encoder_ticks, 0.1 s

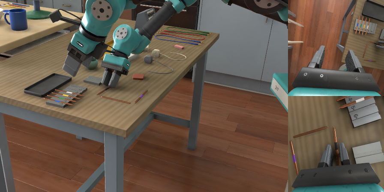R joints 4 63 74 -148 -29 -94, 825 -84 821, 31 53 -79, 87 -49 1, 22. L joints -5 54 53 -13 49 166, 877 250 1024, 43 -17 -89, -35 -94 1, 60. Camera 710 1124 1370, -1 -90 -44, -100 0 4
2092,2767,2892,359,1723,980,22,1995,2659,2646,1894,2609,3941,60

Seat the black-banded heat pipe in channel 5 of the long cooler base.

2092,2768,2891,360,1723,979,15,1995,2659,2645,1894,2610,3941,60
